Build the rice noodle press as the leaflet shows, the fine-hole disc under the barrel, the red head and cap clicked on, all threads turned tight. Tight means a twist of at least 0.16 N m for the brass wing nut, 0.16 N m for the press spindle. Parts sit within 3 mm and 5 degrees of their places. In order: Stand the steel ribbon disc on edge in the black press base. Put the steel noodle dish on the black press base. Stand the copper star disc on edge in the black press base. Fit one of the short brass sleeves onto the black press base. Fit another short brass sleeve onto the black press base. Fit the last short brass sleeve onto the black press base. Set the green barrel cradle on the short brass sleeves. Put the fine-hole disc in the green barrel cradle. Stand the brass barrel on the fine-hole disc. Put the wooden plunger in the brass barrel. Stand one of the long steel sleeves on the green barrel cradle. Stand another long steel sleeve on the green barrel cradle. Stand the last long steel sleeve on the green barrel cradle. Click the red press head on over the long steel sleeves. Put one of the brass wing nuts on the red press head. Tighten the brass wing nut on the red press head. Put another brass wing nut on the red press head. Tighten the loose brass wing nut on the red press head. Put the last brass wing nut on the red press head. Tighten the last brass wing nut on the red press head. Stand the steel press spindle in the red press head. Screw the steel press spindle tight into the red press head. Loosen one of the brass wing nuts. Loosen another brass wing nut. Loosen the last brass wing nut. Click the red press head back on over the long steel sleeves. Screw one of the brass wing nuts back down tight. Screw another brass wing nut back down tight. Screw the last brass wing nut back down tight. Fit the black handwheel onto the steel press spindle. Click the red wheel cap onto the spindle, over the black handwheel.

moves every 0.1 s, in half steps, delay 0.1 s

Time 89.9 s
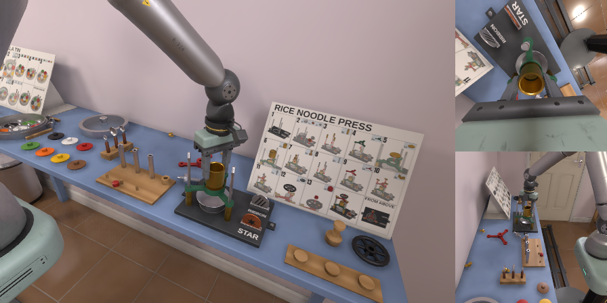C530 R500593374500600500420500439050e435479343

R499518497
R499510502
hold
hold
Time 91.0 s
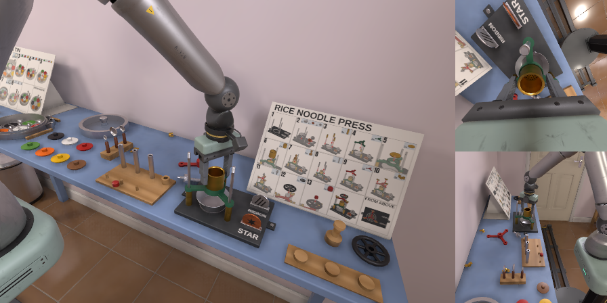C530 R501596374500600501421500439063e437480343

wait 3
R500480500
R500458500
R500430500
R503414499500502500500
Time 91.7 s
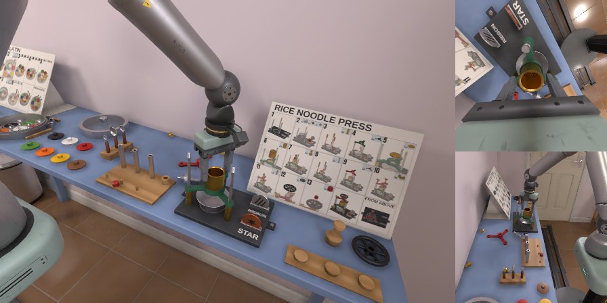C530 R501591374500600501421501439063e435478342

R522416495501514498500
R549432488505528496483
R583458478509546494500
R609482470512560491500
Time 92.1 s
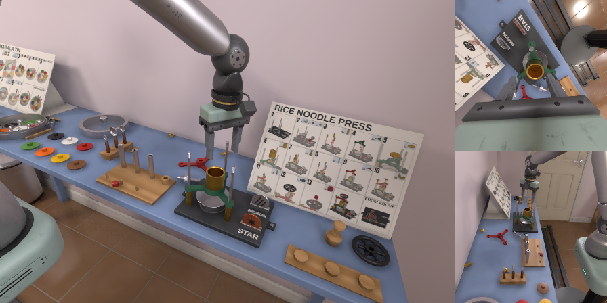C530 R506574372502600502415503448058e430475339

R620502468513566489500
R620514468516566489500
R617524468518564490500e569544498
R617536468519562493500e573552495
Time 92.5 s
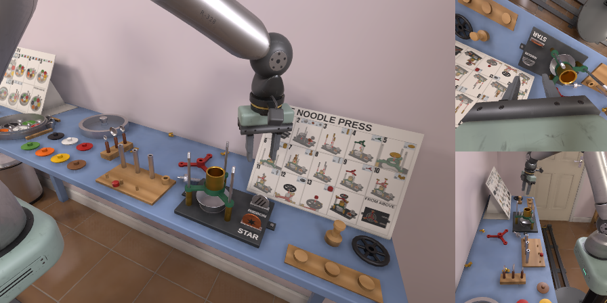C530 R531572366512599510401512494046e442482341

R615544469520562494500e573560495
R611550471522560495500
R609554470524558496500
R609554470524558496500
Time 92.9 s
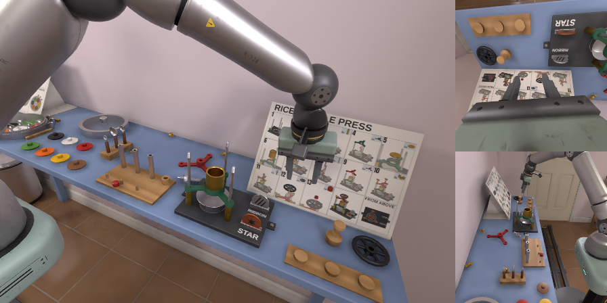C530 R556581359522596516410513541046e458495339

R605554473525556497500
R597554475524550498500
R568552480517534499500
R535548493508518498500
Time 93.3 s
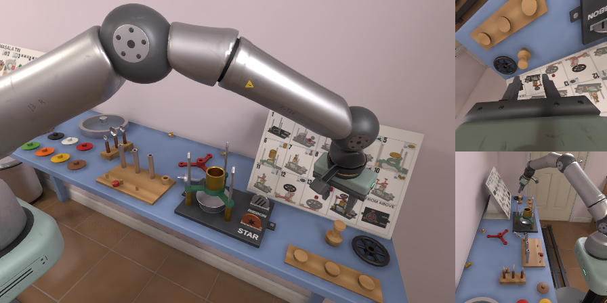C530 R578593352530593522435503576046e473514336

R513528498504508498500
R505512499
hold
hold
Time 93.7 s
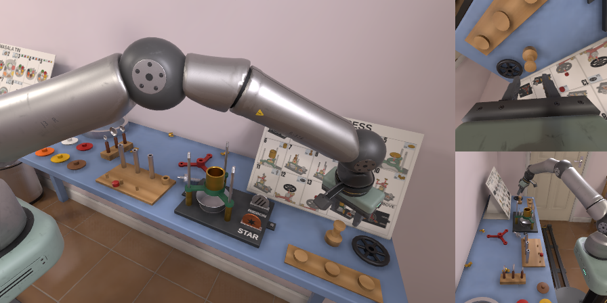C530 R583599351533591524441500581046e477521335

hold
hold
R499520502
R499540502
R499540502
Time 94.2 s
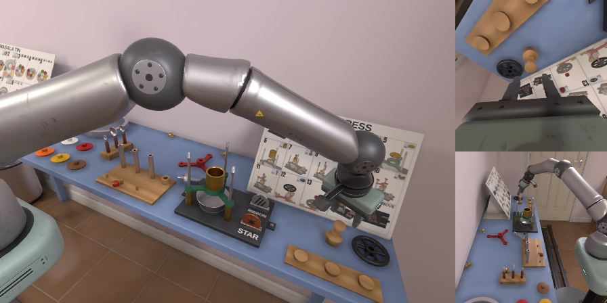C530 R583601351533591524441500581046e477521335

R500528500
R500514500
hold
hold
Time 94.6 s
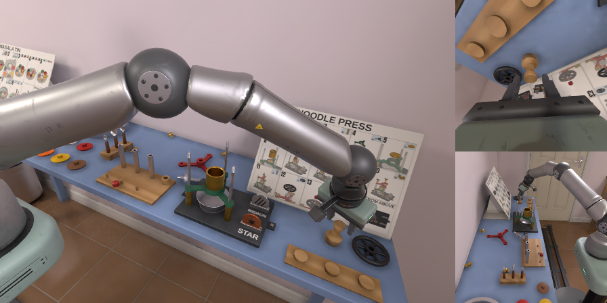C530 R583608351533591524441500581046e478524336

R500500500500500500460
R500500500500500500460
R500500500500500500460
hold
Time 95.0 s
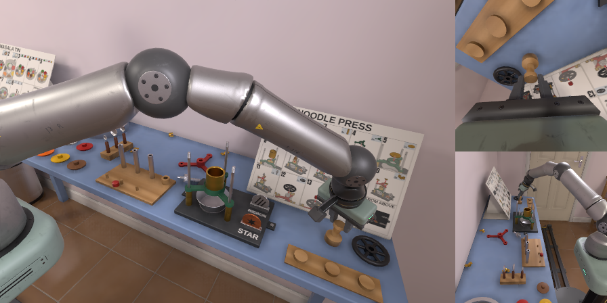C530 R583608351533591524441500581027e478524336

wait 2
R498480499
R492456502500498500500
R466438510499490502500
R437430518499482502500
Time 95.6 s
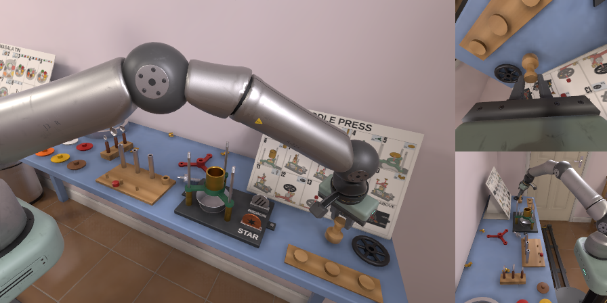C530 R582603352533591524441500580026e477521336

R413428524496476502500
R402432527496472502500
R400436530498470503500e432412489
R398436529500470504500e429420485
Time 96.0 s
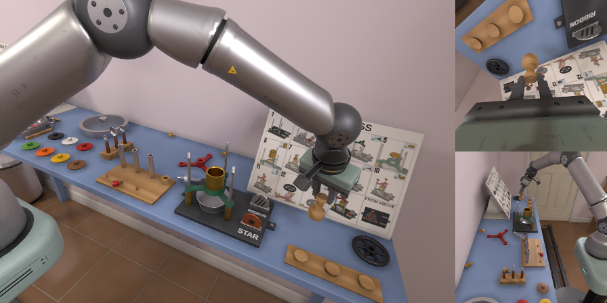C530 R565588357528592527428502569026e464501336

R396436528500470504500e426428488
R394440532499470502500e423436488
R390448531499470502500
R387460532502468501500
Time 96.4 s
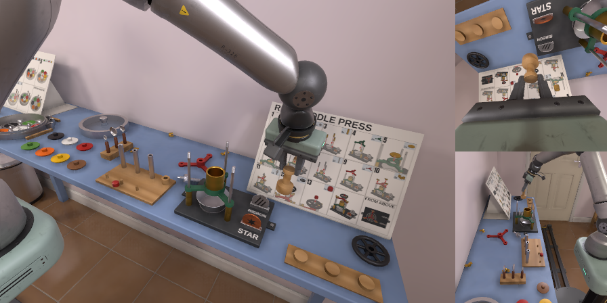C530 R542574363521592532414501552026e448485333

R384474533502466501500
R382486533502466501500
R390494531503468502500
R403498528504472500500
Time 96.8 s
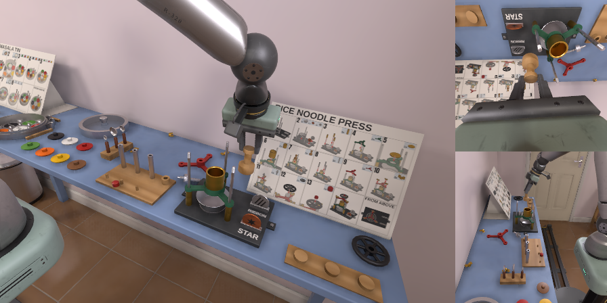C530 R517568371512592537404501529026e430474331

R432502520503480499500
R459506513500488500500
R484518507
R496528502
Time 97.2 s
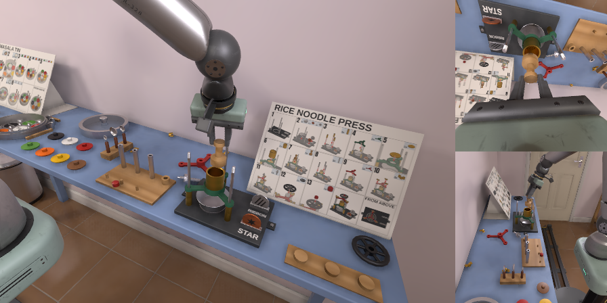C530 R501568375507591540401501514026e421471330

R500524500502500501500
hold
R500502500
hold
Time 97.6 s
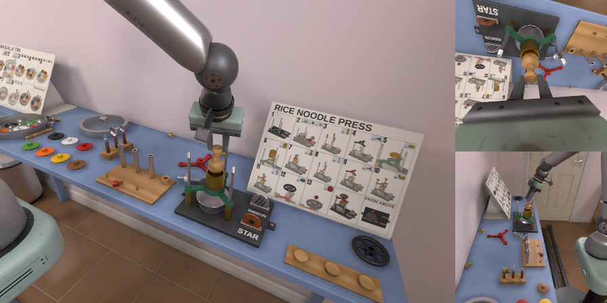C530 R501573375506591541401500513026e423471330

hold
hold
R501508498
R501514498498500499500
R500516500
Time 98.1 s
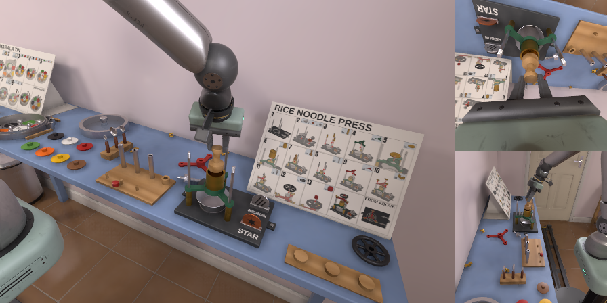C530 R501573375506591541401501513026e424471330

R499514502
R500508500
hold
hold
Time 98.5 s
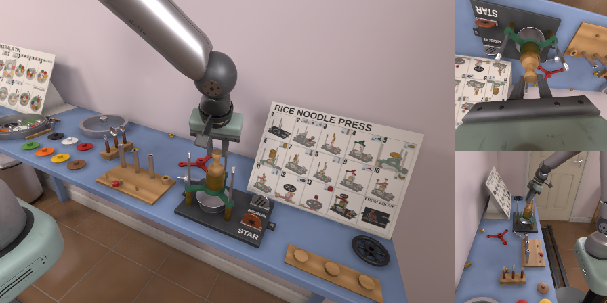C530 R501576375506592540401501513026e425472330

R500500500
R500502500
R500514500
R500528500
R500540500
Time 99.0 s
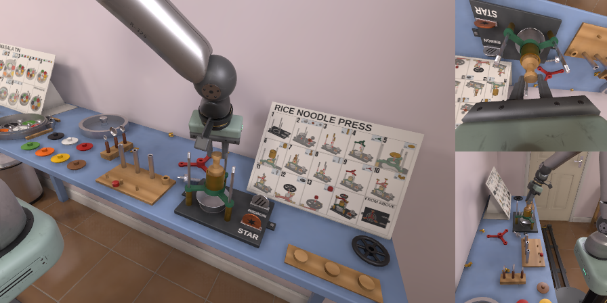C530 R501578375506591540401501513026e426472331

R500544500
R500536500
R499526497
R499514497
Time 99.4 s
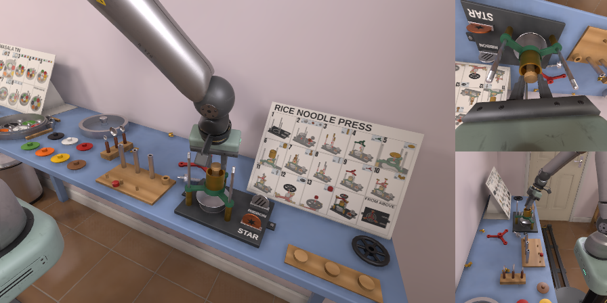C530 R501587375506592540401501513026e431474331

R500506500500500500514
hold
hold
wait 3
R500478500
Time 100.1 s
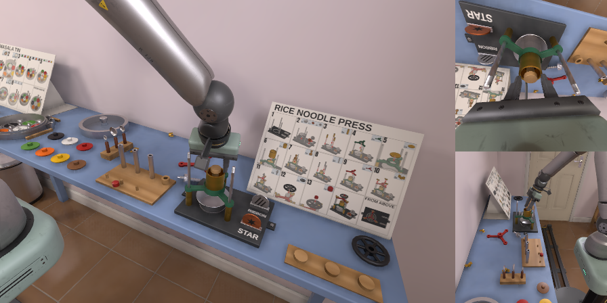C530 R501588375506592540401501513040e432475332

R497458501
R485452505497498501500
R467462515493496500494
R436486532484492500500
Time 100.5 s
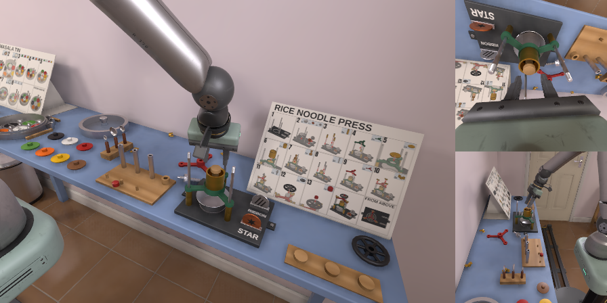C530 R499581376506592539401501513040e427473331

R409512543478488498500
R398524548475486499500
R394526548477486500500
R394526548476486502500
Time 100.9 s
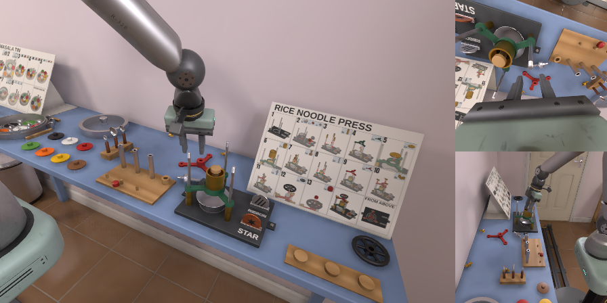C530 R482582384504597526400503504034e416470335

R394526548476486502500e481498524
R397524547476488502500e488502528
R406526543477488503500
R435534531485490502500
